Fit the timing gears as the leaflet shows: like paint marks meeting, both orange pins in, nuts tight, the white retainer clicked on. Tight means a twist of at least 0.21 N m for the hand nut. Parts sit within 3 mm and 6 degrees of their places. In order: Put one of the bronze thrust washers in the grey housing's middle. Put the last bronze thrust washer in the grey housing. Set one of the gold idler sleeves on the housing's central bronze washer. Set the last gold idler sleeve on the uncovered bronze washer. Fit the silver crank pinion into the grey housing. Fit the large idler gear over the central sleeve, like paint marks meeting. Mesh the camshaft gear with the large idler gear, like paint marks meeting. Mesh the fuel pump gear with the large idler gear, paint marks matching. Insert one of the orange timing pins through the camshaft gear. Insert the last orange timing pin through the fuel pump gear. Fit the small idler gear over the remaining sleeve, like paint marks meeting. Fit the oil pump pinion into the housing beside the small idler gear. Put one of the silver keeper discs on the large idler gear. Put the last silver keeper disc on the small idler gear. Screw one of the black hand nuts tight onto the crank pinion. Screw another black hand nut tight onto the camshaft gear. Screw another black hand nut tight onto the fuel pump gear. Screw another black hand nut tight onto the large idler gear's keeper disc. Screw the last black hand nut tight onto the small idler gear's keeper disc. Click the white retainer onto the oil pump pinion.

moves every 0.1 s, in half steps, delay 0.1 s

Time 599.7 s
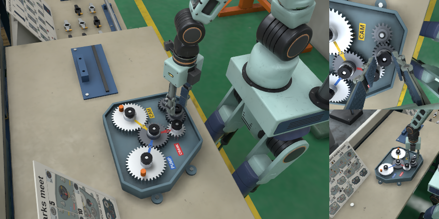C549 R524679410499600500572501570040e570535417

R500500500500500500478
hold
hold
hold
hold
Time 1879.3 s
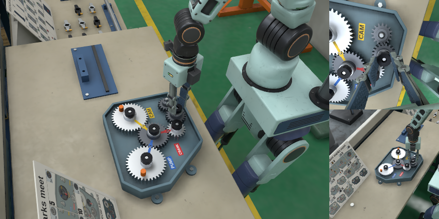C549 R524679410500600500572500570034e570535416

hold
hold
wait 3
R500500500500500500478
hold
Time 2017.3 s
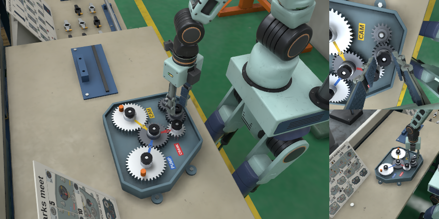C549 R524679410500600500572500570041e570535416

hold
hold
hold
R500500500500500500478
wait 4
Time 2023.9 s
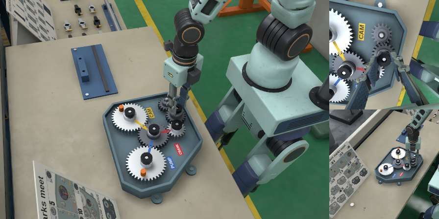C549 R524679410500600500572500570032e570535416

hold
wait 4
R500500500500500500515
R500500500500500500509
hold
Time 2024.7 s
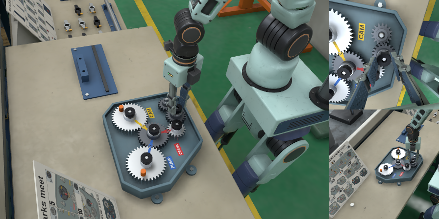C549 R524679410500600500572500570038e570535416

hold
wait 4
R500500500500500500478
hold
hold
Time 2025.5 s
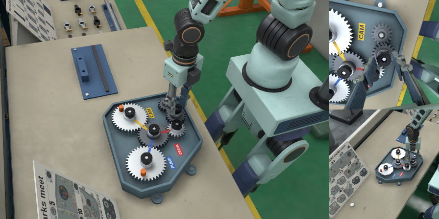C549 R524679410500600500572500570037e570535416

hold
hold
hold
hold
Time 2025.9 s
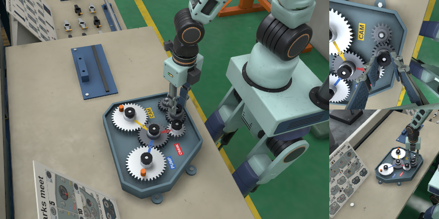C549 R524679410500600500572500570031e570535416

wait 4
R500500500500500500514
R500500500500500500509
hold
hold
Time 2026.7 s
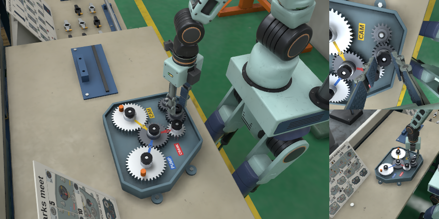C549 R524679410500600500572500570041e570535416

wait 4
R500500500500500500478
hold
hold
hold
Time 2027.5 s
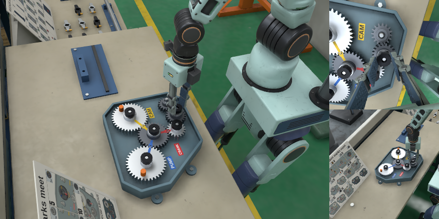C549 R524679410500600500572500570032e570535417

hold
hold
hold
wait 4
R500500500500500500515
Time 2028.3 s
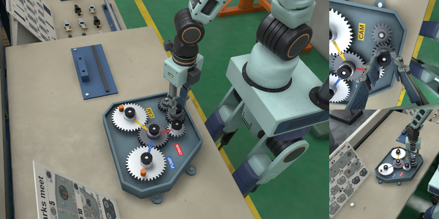C549 R524679410500600500572500570031e570535416

R500500500500500500509
hold
hold
hold
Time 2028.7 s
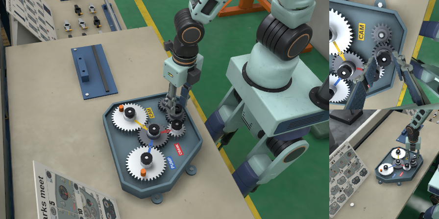C549 R524679410500600500572500570041e570535416

hold
hold
hold
R500500500500500500478
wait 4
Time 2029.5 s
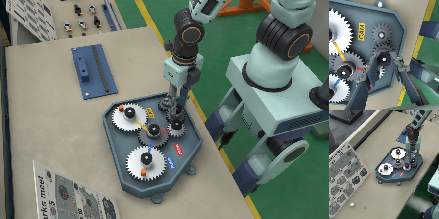C549 R524679410500600500572500570032e570535416

hold
hold
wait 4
R500500500500500500515
R500500500500500500509
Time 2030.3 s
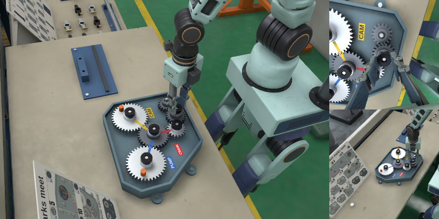C549 R524679410500600500572500570031e570535416

hold
hold
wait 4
R500500500500500500478
hold
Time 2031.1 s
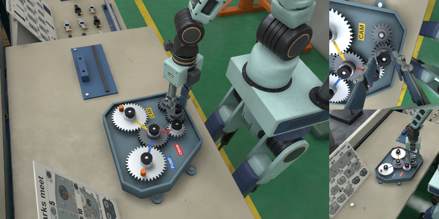C549 R524679410500600500572500570041e570535416

hold
hold
hold
hold
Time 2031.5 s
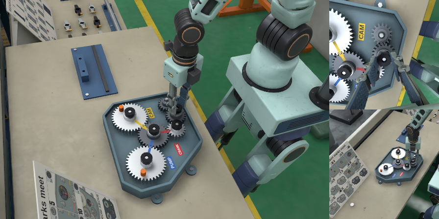C549 R524679410500600500572500570032e570535416

hold
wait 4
R500500500500500500514
R500500500500500500509
hold
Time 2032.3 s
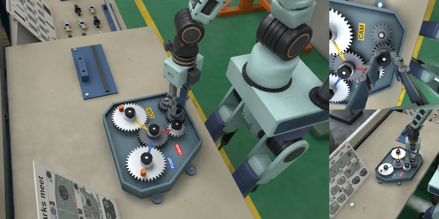C549 R524679410500600500572500570035e570535416

hold
hold
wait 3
R500500500500500500478
hold
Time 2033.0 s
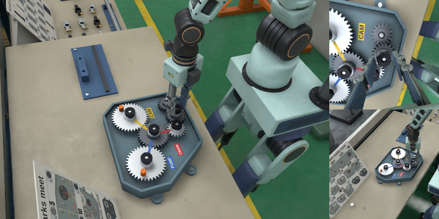C549 R524679410500600500572500570040e570535416

hold
hold
hold
hold
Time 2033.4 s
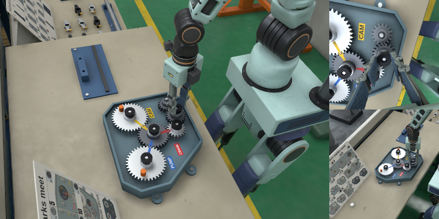C549 R524679410500600500572500570032e570535416

hold
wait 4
R500500500500500500515
R500500500500500500509
hold
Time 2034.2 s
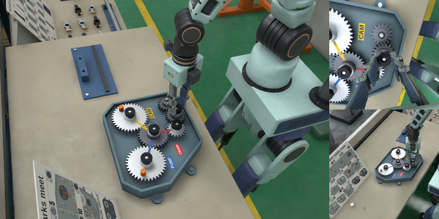C549 R524679410500600500572500570035e570535416

hold
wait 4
R500500500500500500478
hold
hold
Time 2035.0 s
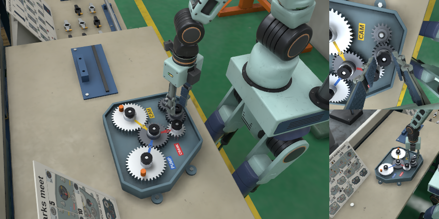C549 R524679410500600500572500570038e570535416

hold
hold
hold
hold
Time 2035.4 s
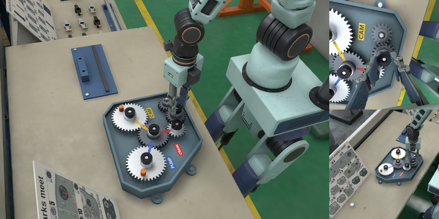C549 R524679410500600500572500570031e570535416

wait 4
R500500500500500500515
R500500500500500500509
hold
hold
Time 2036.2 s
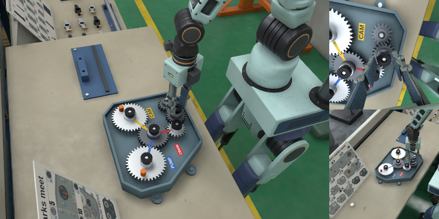C549 R524679410500600500572500570041e570535416

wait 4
R500500500500500500478
hold
hold
hold
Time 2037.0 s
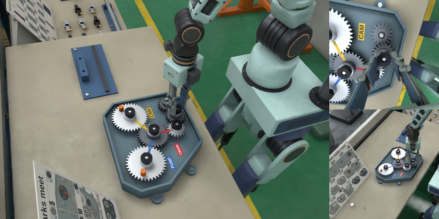C549 R524679410500600500572500570032e570535416

hold
hold
hold
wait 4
R500500500500500500515
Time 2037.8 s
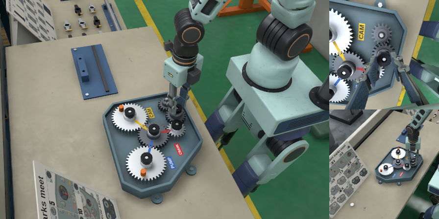C549 R524679410500600500572500570031e570535416

R500500500500500500509
hold
hold
hold
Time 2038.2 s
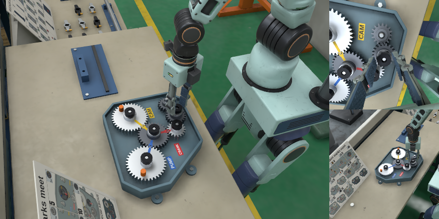C549 R524679410500600500572500570041e570535416

hold
hold
hold
R500500500500500500478
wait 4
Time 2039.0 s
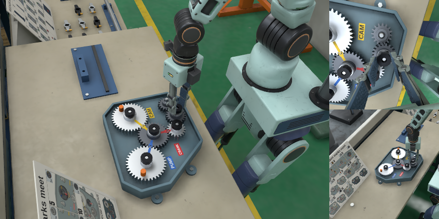C549 R524679410500600500572500570032e570535417

hold
hold
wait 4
R500500500500500500515
R500500500500500500509
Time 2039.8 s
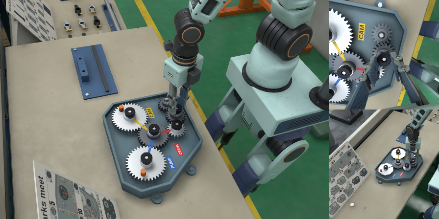C549 R524679410500600500572500570031e570535416

hold
hold
hold
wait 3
R500500500500500500478
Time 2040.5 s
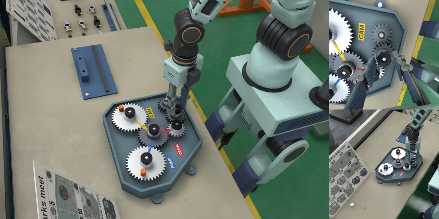C549 R524679410500600500572500570041e570535416

hold
hold
hold
hold
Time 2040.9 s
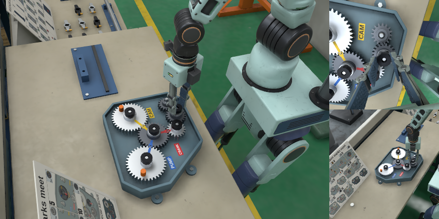C549 R524679410500600500572500570032e570535416

hold
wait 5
R500500500500500500514
R500500500500500500509
hold
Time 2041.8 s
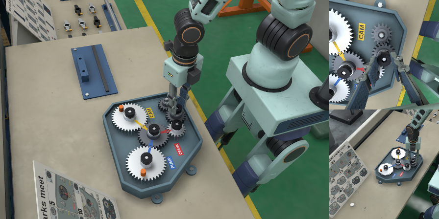C549 R524679410500600500572500570032e570535416

hold
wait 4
R500500500500500500478
hold
hold
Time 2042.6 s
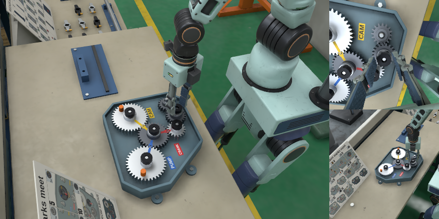C549 R524679410500600500572500570037e570535416

hold
hold
hold
hold
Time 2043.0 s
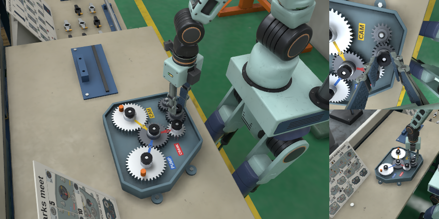C549 R524679410500600500572500570031e570535416

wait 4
R500500500500500500514
R500500500500500500509
hold
hold
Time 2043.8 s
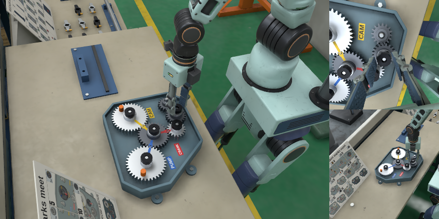C549 R524679410500600500572500570041e570535416

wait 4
R500500500500500500478
hold
hold
hold
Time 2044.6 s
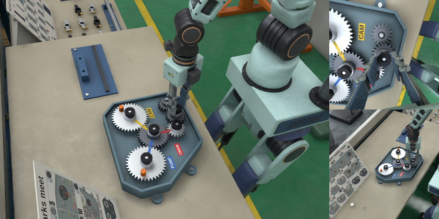C549 R524679410500600500572500570032e570535416

hold
hold
hold
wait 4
R500500500500500500514
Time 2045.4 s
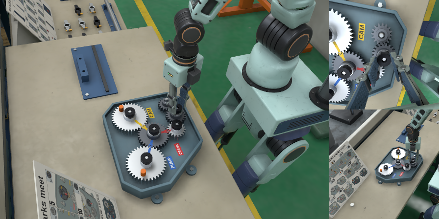C549 R524679410500600500572500570031e570535416

R500500500500500500509
hold
hold
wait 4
R500500500500500500478
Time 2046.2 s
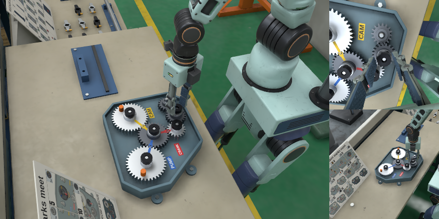C549 R524679410500600500572500570040e570535416

hold
hold
hold
hold
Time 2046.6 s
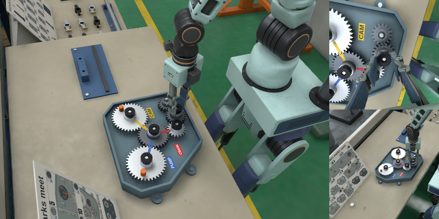C549 R524679410500600500572500570032e570535416

hold
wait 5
R500500500500500500515
R500500500500500500509
hold
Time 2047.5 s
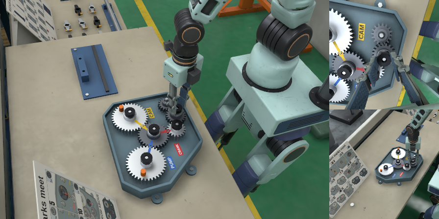C549 R524679410500600500572500570033e570535416

hold
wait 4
R500500500500500500478
hold
hold
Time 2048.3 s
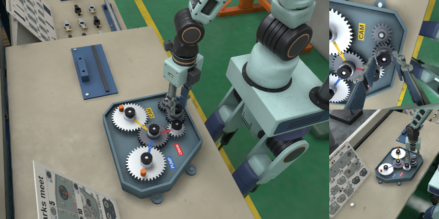C549 R524679410500600500572500570039e570535416

hold
hold
hold
hold
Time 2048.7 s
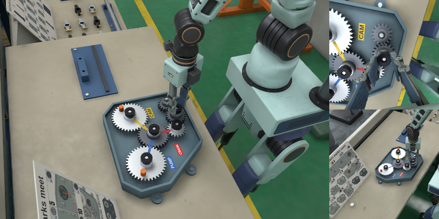C549 R524679410500600500572500570031e570535416

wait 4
R500500500500500500515
R500500500500500500509
hold
hold
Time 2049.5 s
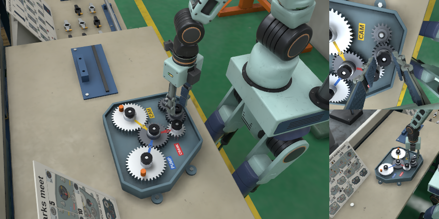C549 R524679410500600500572500570040e570535416

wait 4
R500500500500500500478
hold
hold
hold
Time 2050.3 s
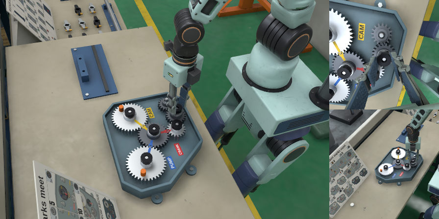C549 R524679410500600500572500570032e570535416

hold
hold
hold
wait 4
R500500500500500500515
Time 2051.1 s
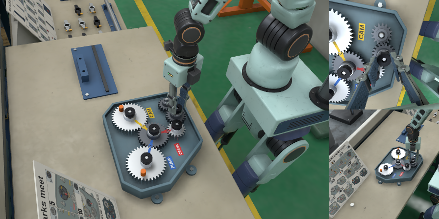C549 R524679410500600500572500570031e570535416

R500500500500500500509
hold
hold
hold
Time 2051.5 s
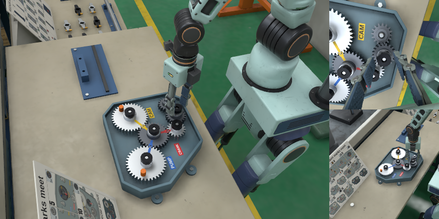C549 R524679410500600500572500570046e570535416

hold
hold
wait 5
R500500500500500500478
hold
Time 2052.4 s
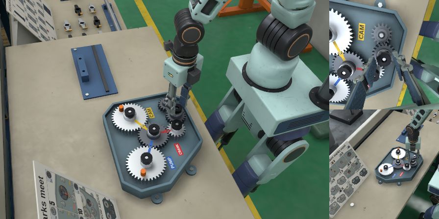C549 R524679410500600500572500570040e570535416

hold
hold
hold
hold
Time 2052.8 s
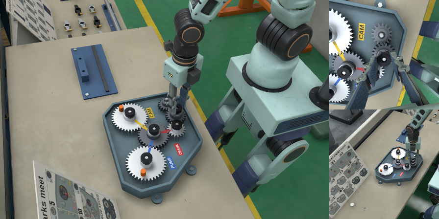C549 R524679410500600500572500570032e570535416

hold
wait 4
R500500500500500500514
R500500500500500500509
hold
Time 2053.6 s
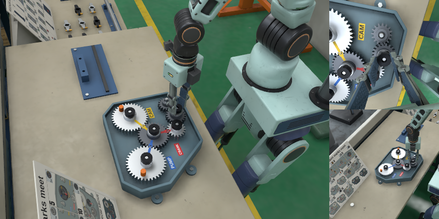C549 R524679410500600500572500570033e570535416

hold
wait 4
R500500500500500500478
hold
hold
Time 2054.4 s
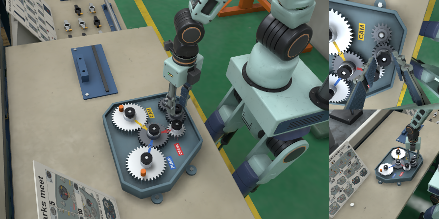C549 R524679410500600500572500570040e570535416

hold
hold
hold
hold
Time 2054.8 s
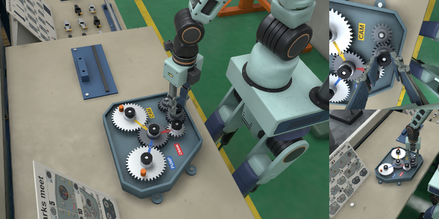C549 R524679410500600500572500570031e570535416

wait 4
R500500500500500500515
R500500500500500500509
hold
hold
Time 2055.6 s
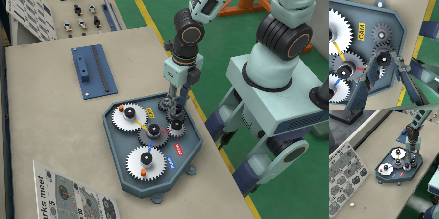C549 R524679410500600500572500570038e570535416

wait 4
R500500500500500500478
hold
hold
hold
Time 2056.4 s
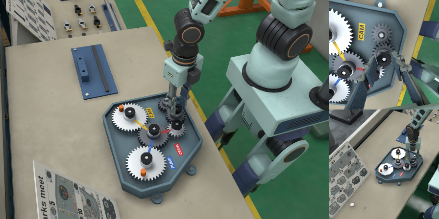C549 R524679410500600500572500570033e570535416

hold
hold
hold
hold
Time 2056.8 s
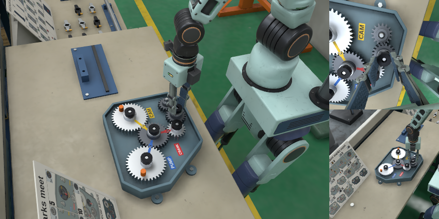C549 R524679410500600500572500570031e570535416

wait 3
R500500500500500500515
R500500500500500500509
hold
hold
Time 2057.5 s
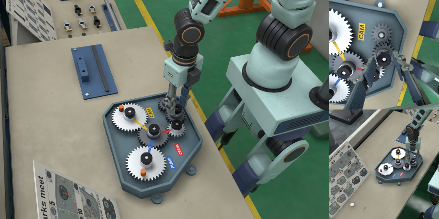C549 R524679410500600500572500570040e570535416

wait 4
R500500500500500500478
hold
hold
hold
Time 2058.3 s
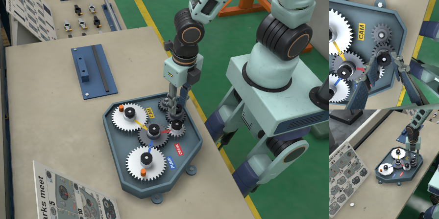C549 R524679410500600500572500570032e570535416

hold
hold
hold
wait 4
R500500500500500500514
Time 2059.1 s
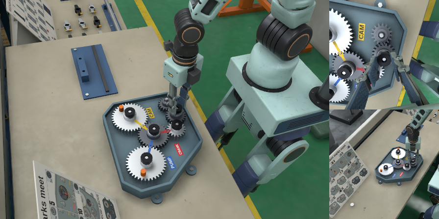C549 R524679410500600500572500570031e570535416

R500500500500500500509
hold
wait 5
R500500500500500500478
hold
